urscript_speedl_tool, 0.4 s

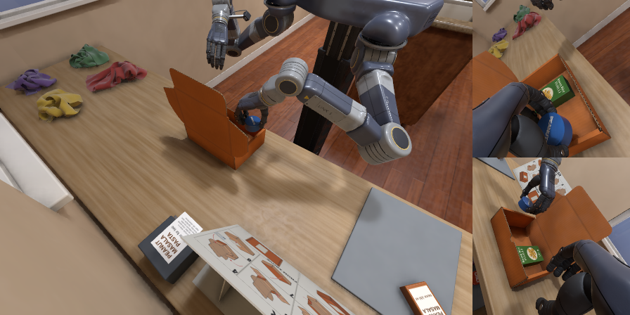R -75 438 817, -16 95 -26, 3 -26 -97, 42, tips 15 19 124, 21 75 125, 4 75 125, -13 75 121, -27 78 109. L 44 492 541, 0 100 0, 80 0 -61, 46, tips 15 -13 125, 21 -73 126, 4 -75 126, -13 -68 122, -27 -70 109. Base. Camera 638, -2 79 61, 100 2 0

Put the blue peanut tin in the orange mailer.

speedl(in_tool([-0.001, -0.001, 0.000, 0.00, 0.00, 0.00]), a=5) # right
rq_move(145) # right
set_thumb([0.000, 0.000, 0.000]) # right
set_index([0.000, 0.000, 0.000]) # right
set_middle([0.000, 0.000, 0.000]) # right
set_ring([0.000, 0.000, 0.000]) # right
set_little([0.000, 0.000, 0.000]) # right
speedl(in_tool([0.042, -0.135, 0.035, 0.00, 0.00, 0.13]), a=5) # left
rq_move(172) # left
set_thumb([0.000, 0.000, 0.000]) # left
set_index([0.000, 0.000, 0.000]) # left
set_middle([0.000, 0.000, 0.000]) # left
set_ring([0.000, 0.000, 0.000]) # left
set_little([0.000, 0.000, 0.000]) # left
set_base([0.000, 0.000, 0.000])
